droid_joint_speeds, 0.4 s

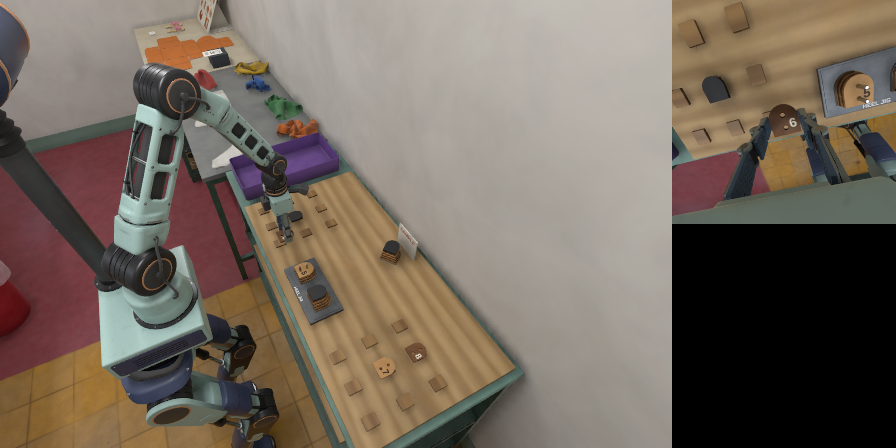R joints -34 31 -7 120 7 29 23, 393 199 104, 0 0 -100, 0 -100 0, 48. Torso joints 387. Base. Camera 216 -611 995, 28 62 -73, 90 -44 -3

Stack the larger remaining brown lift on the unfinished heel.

[0.50, -0.14, 0.00, 0.16, -0.03, -0.03, -0.49, 0.68, 0.000, 0.000, 0.000, 0.000]
